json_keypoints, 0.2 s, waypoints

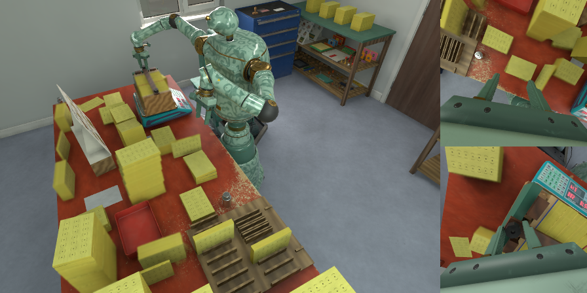R 295 -692 281, -1 0 -100, -49 87 1, 38. L 409 242 410, 25 0 -97, 0 -100 0, 58. Base. Camera 921 1106 1156, -42 -60 -68, -80 60 -4
{"right": {"points": [295.9, -692.5, 401.3, 309.1, -717.4, 281.1, 280.7, -667.1, 281.5]}, "left": {"points": [379.2, 241.9, 525.9, 409.3, 202.8, 409.7, 409.1, 281.1, 409.7]}, "base": [0.0, 0.0, 0.000]}

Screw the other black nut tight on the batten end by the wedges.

{"right": {"points": [296.0, -693.6, 401.9, 310.5, -717.7, 281.7, 279.5, -669.0, 282.1]}, "left": {"points": [379.0, 241.9, 525.9, 409.2, 202.9, 409.8, 408.9, 281.1, 409.7]}}
